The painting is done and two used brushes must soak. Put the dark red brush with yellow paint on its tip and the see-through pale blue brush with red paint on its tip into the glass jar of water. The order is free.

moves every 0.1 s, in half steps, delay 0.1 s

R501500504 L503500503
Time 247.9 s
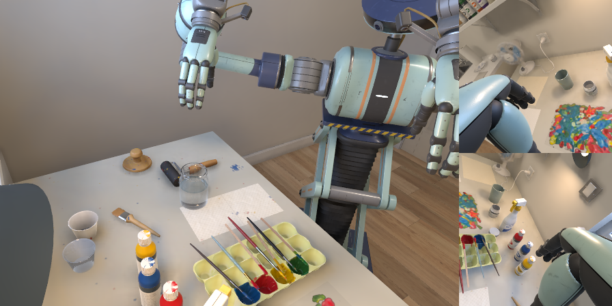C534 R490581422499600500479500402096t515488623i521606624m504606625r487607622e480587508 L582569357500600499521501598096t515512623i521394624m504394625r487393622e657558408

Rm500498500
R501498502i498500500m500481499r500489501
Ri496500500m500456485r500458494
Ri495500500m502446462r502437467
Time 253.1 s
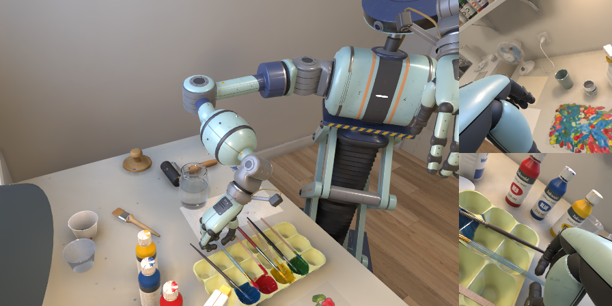C534 R503666385500600500416500446002t517535606i518560608m506544574r490540566e486605474 L582569357500600500521500598096t515512623i521394624m504394625r487393622e657558408

Ri500495500
Ri500495500
Rt500501501i501495500
Rt500498500i500499499
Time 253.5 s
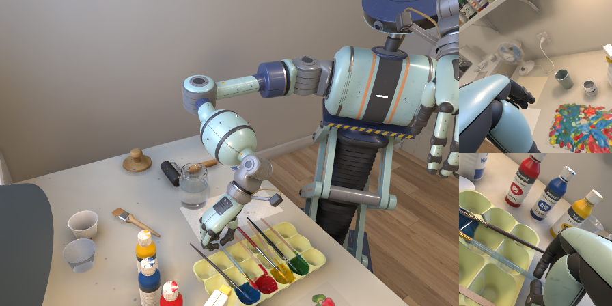C534 R503666385500600500416500446000t517537607i519554609m506544574r490540566e486605474 L582569357500600500521500598096t515512623i521394624m504394625r487393622e657558408

Rt501501498i501498498m500500499r500500499
Rt501504497i501496497m500500497r500500497
Rt501505497
Rt500505498m500500497r500500497
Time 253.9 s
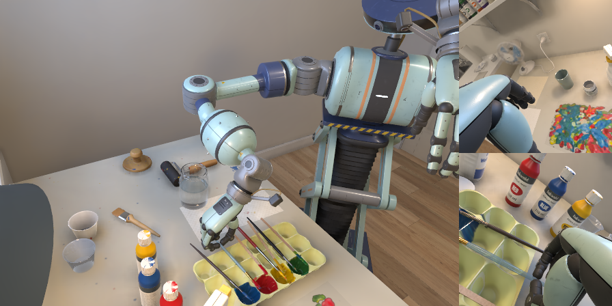C534 R503666385500600500416500446000t518537605i520553607m506544572r490540564e486605474 L582569357500600500521500598096t515512623i521394624m504394625r487393622e657558408

Rm500500497r500500497
Ri500496499m500500497
Rm500500497r500500497
R501496504t501505498m500500497
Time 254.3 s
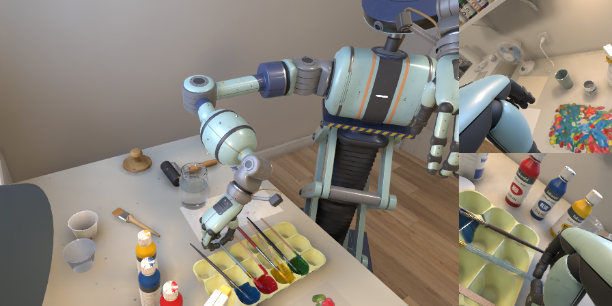C534 R503666385500600500416500446000t517537605i519553608m506544568r490540560e486605474 L582569357500600500521500598096t515512623i521394624m504394625r487393622e657558408

R501484504i501495497m500500497r500501497
R499468504501500502500
R494444508504496507500t501505498m500500497r500501498
R487424512510492514500
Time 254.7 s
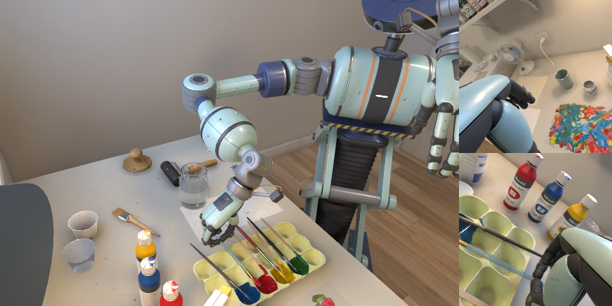C534 R503660386498600501417499445000t518538605i519552608m506544565r490541557e485603475 L582569357500600500521500598096t515512623i521394624m504394625r487393622e657558408

R477412516516488521500e504466482
R473408524519486524500m500501499r500501499e505460486
R469408533519486526500
R467410540518486528500
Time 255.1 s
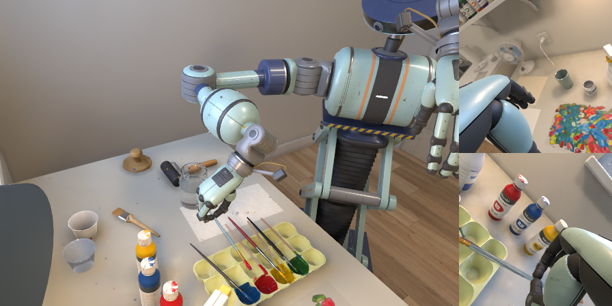C534 R498643390483598511422494438000t518538606i519552608m506544563r490542556e485597476 L582569357500600500521500598096t515512623i521394624m504394625r487393622e657559408

R465418546520486528500
R462424553520484528500
R461430558520484528500
R462436560520486528500
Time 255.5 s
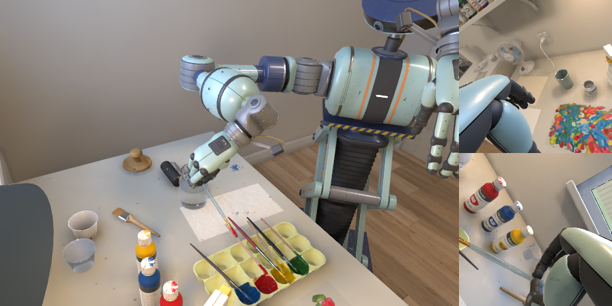C534 R488624402459589521433487427000t518538606i519552608m506545563r490542556e482590484 L582569357500600500521500598096t515512623i521394624m504394625r487393622e657558408

R463442563520486528500
R465448565519486526500
R465456565519486526500
R467462564520486528500
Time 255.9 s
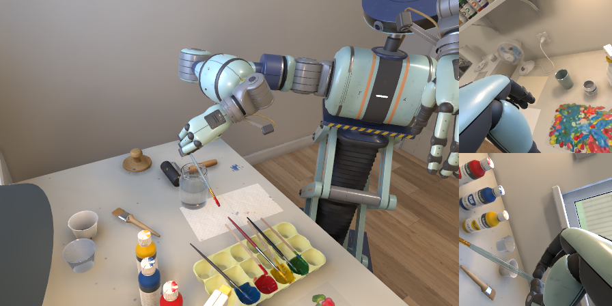C534 R479613415441576528444485419000t518538606i519552608m506545563r490542556e480590495 L582569357500600500521500598096t515512623i521394624m504394625r487393622e657558408

R471466563520486528500
R473472561520486528500
R478478557520484528500
R483484554519484526500
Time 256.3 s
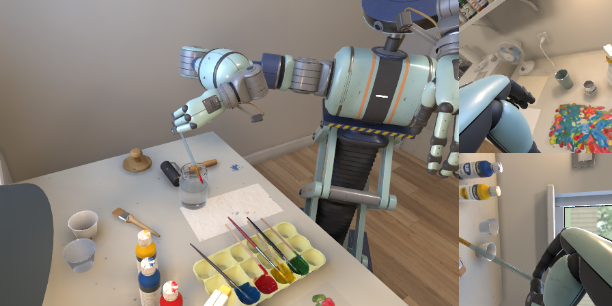C534 R473606428424557530456487411000t518538606i519552608m506545563r490542556e480593508 L582569357500600500521500598096t515512623i521394624m504394625r487393622e657558408

R487488547517486525500
R491494537516490523500
R494498526513492517500
R498500517509494512500
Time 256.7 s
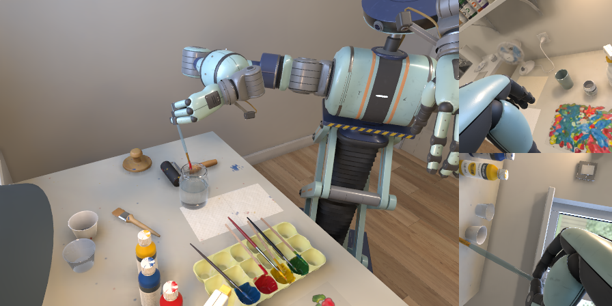C534 R470604435414542529465491407000t518538606i519552608m506545563r490542556e480595516 L582569357500600500521500598096t515512623i521394624m504394625r487393622e657558408

hold
R502498506
R501498504500500500500
hold
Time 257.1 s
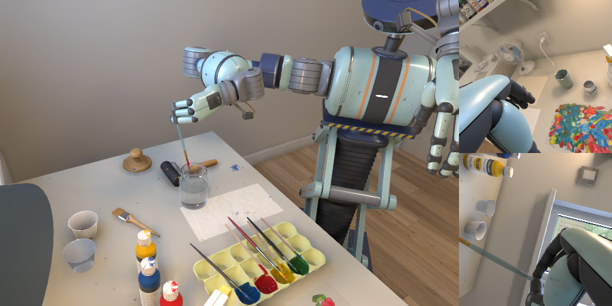C534 R470604436412538528467492406000t518538606i519552608m506545563r490542556e480596518 L582569357500600500521500598096t515512623i521394624m504394625r487393622e657558408

R501502502
R504518507501498496500
R507538511502498493500
R509560510502498491500
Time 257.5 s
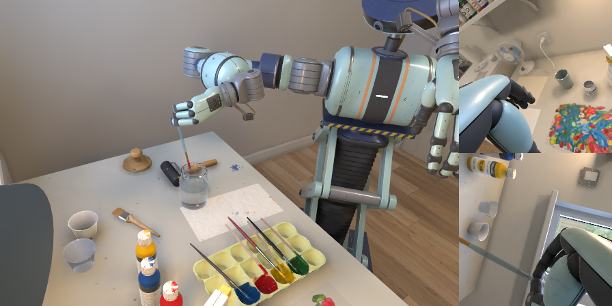C534 R471609437412539528468494406000t518538606i519552608m506545563r490542556e481597520 L582569357500600500521500598096t515512623i521394624m504394625r487393622e657558408

R509578504502498491500
R512588499
R514586496
R514572498
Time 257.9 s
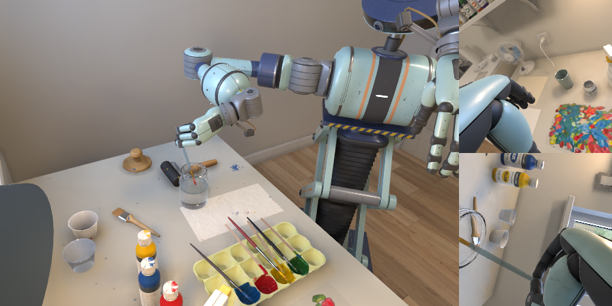C534 R473624437413542527468496405000t518538606i519552608m506545563r490542556e481598520 L582569357500600500521500598096t515512623i521394624m504394625r487393622e657558408

R510554499
R508534500499500498500
R504520501t501504498i501496498
R502508501t500501499i500499499
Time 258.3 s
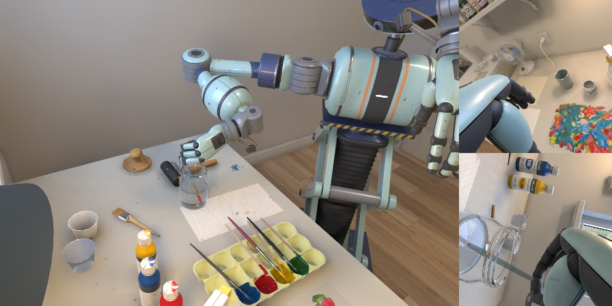C534 R475635436414543527468496405000t518538606i519552608m506545563r490542556e480599516 L582569357500600500521500598096t515512623i521394624m504394625r487393622e657558408

R501502502t500499500i500501500
hold
Rt500499500i500501500
Rt500498500i500501500
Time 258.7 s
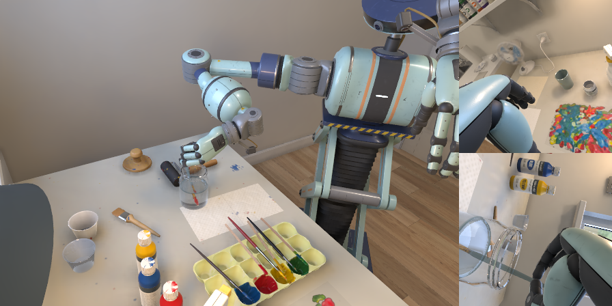C534 R475636436414543527468496405000t518537606i519553608m506545563r490542556e480599516 L582569357500600500521500598096t515512623i521394624m504394625r487393622e657558408

Rt500496500i499505500m500499503r500499502
Rt500493502i499508500m500499507r500499505
Rt500496501m500498507r500498507
Rt500499500m500500506
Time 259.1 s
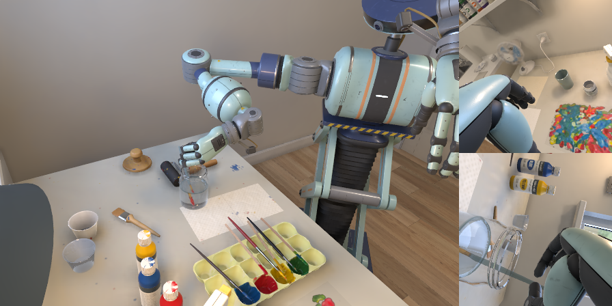C534 R475636436414543527468496405006t518531607i518561608m506543569r490541561e480599516 L582569357500600500521500598096t515512623i521394624m504394625r487393622e657558408

Rm500500505r500499505
hold
hold
R519494495
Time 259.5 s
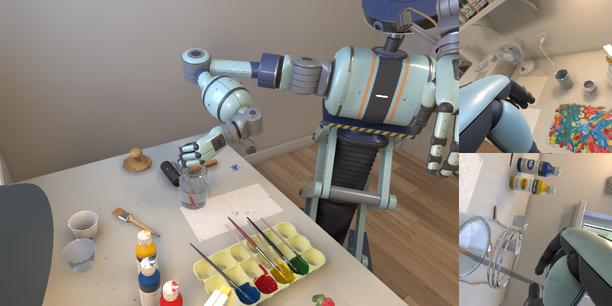C534 R475635436414543527468496405006t518532606i518562608m506543573r490540566e480599516 L582569357500600500521500598096t515512623i521394624m504394625r487393622e657558408

R538488486497502497500e494490431 Le485510500
R547484475491508488500
R548484471482514478500
R550488468480518472500
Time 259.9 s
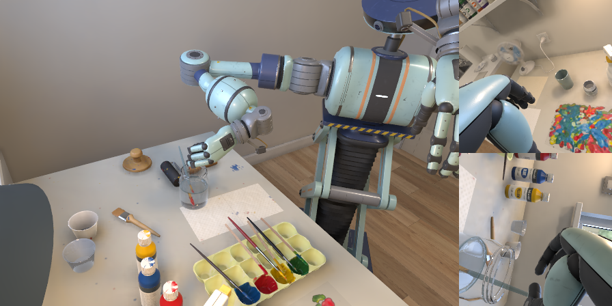C534 R484633431419552528463493407006t518532606i518562608m506543574r490540566e479597505 L582569357500600500521500598096t515512623i521394624m504394625r487393622e657559408

R547490465478518473500
R546494461478518473500
R546498461478518473500
R543502460478518473500
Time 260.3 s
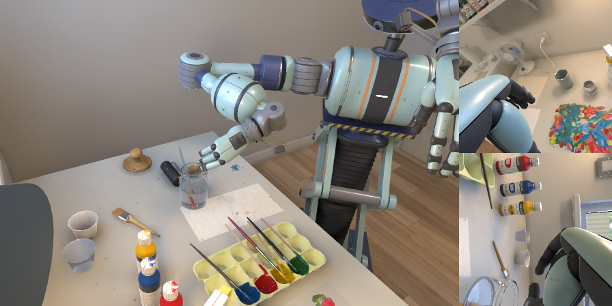C534 R494633423436571528449488415006t518532606i518562608m506543574r490540566e481594491 L582569357500600500521500598096t515512623i521394624m504394625r487393622e657559408

R541506458478518473500
R539510459478518473500
R537514461478516473500e512498451
R534518464478516473500
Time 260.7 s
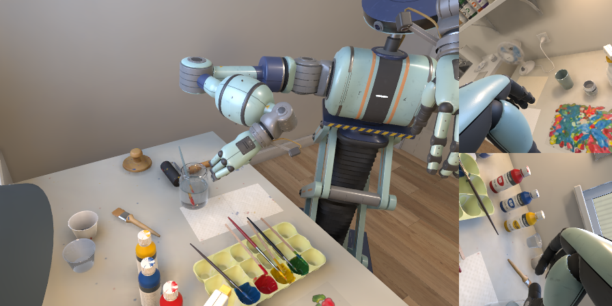C534 R504636414455586523436487424006t518532606i518562608m506543574r490540566e483593482 L582569357500600500521500598096t515512623i521394624m504394625r487393622e657559408

R530522465478518473500
R527528468478518473500
R523534471478516473500
R519540477478516473500
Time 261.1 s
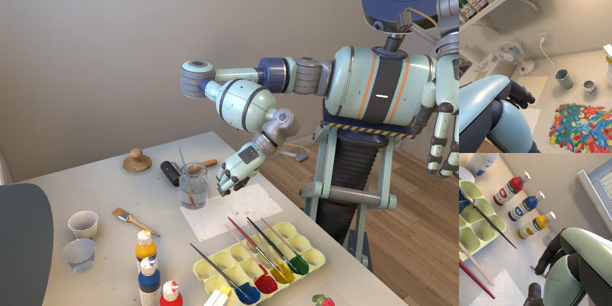C534 R510641407474595514426490434006t518532606i518562608m506543574r490540566e484595479 L582569357500600500521500598096t515512623i521394624m504394625r487393622e657559408

R516544481478518473500
R510544489479516476500
R505540495482512480500
R504536499490508486500
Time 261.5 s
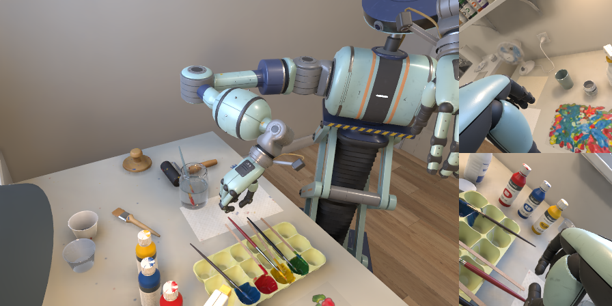C534 R513652402494600501417496445006t518532606i518562608m506543574r490540566e483600481 L582569357500600500521500598096t515512623i521394624m504394625r487393622e657559408

R502532499496504493500
R502520501
R501506502498500501500
hold
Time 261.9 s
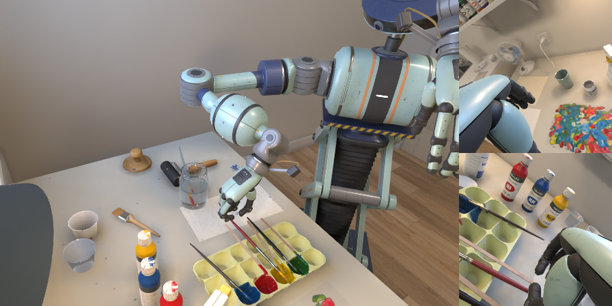C534 R514657401498600499416497447006t518532606i518562608m506543574r490540566e483602481 L582569357500600500521500598096t515512623i521394624m504394625r487393622e657559408

hold
R503520503
R503540503e507514480
R503542503e507514480
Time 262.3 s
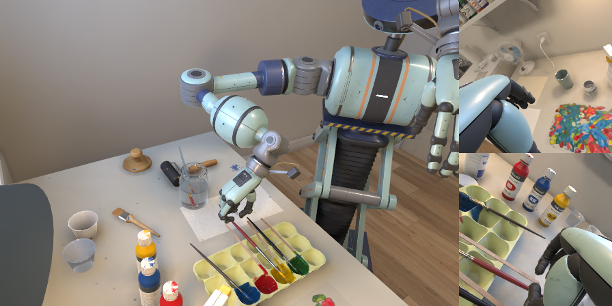C534 R514661402497600499416497446006t518532606i518562608m506543574r490540566e483603481 L582569357500600500521500598096t515512623i521394624m504394625r487393622e657559408

R501528502e506510482
R501516502
R501508502
hold
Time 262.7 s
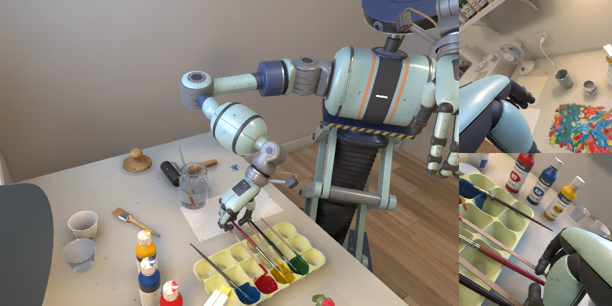C534 R514666401497600499416497446006t518532606i518562608m506543574r490540566e483604481 L582569357500600500521500598096t515512623i521394624m504394625r487393622e657559408

hold
Rt500501500i500498500
Rt500505500i500495500
hold
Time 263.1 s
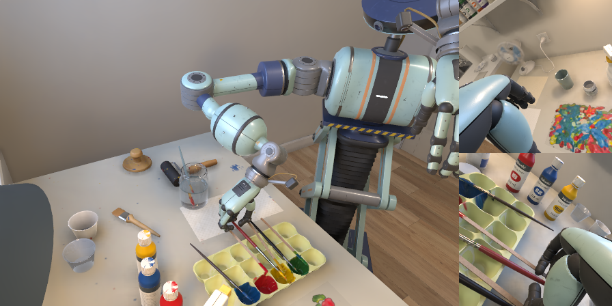C534 R514666401497600499416497446003t518533606i518560608m506543574r490540566e483604480 L582569357500600500521500598096t515512623i521394624m504394625r487393622e657559408

Ri501495500
Ri501495500
Rt500501500i501495500
Rt500498500i500499499
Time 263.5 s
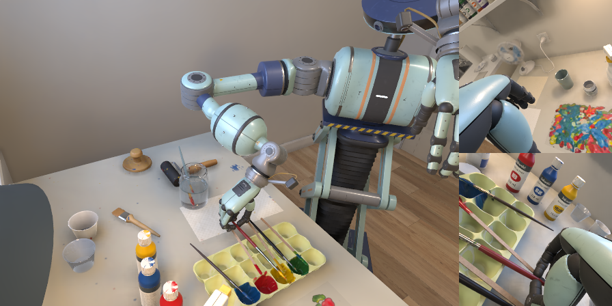C534 R514666401497600499416497446000t518536607i519555609m506543574r490540566e483604481 L582569357500600500521500598096t515512623i521394624m504394625r487393622e657559408

Rt500501498i500498497m500500499r500501499
Rt501504497i501497497m500500497r500500497
Rr500500497
Rt501505498i501496499m500500497r500500497
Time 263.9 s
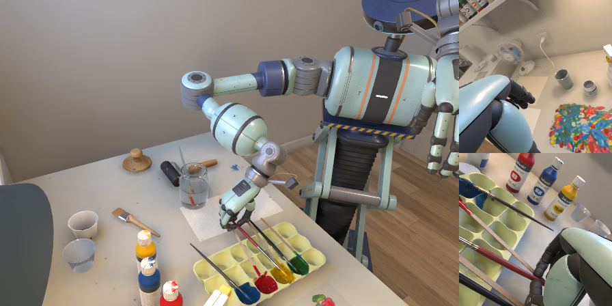C534 R514666401497600499416497446000t518536605i519554607m506543572r490540564e483604481 L582569357500600500521500598096t515512623i521394624m504394625r487393622e657559408

Ri500496499m500500497r500500497
Rm500500497
Ri500495498m500500497r500501497
Rt500505498m500500497
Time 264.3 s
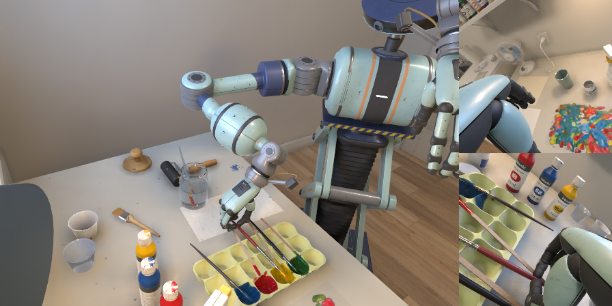C534 R514666401497600499416497446000t518537605i519553608m507543567r490541560e483604481 L582569357500600500521500598096t515512623i521394624m504394625r487393622e657559408

R501490504m500500497r500501497
R499476504
R493454506503498503500m500501498r500501498
R485432506506494509500
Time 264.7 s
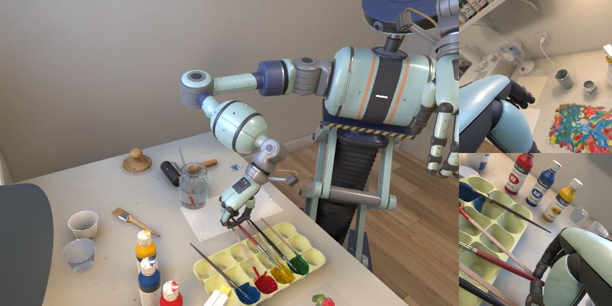C534 R513661402497600499416497446000t517537606i519553608m507544564r490542557e483603481 L582569357500600500521500598096t515512623i521394624m504394625r487393622e657559408

R477416506510490516500
R470406510516488521500
R463402516517486525500e504464491
R456402522517486525500e503462497
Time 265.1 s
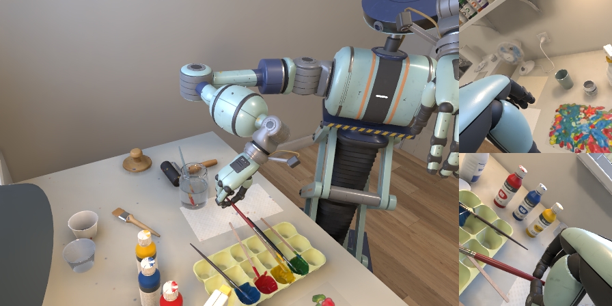C534 R506642404482598508422491439000t517537606i519553608m507544564r490542556e482596483 L582569357500600500521500598096t515512623i521394624m504394625r487393622e657559408

R453408527517486526500
R450412532519486526500
R447414535519486526500
R444420539519484526500
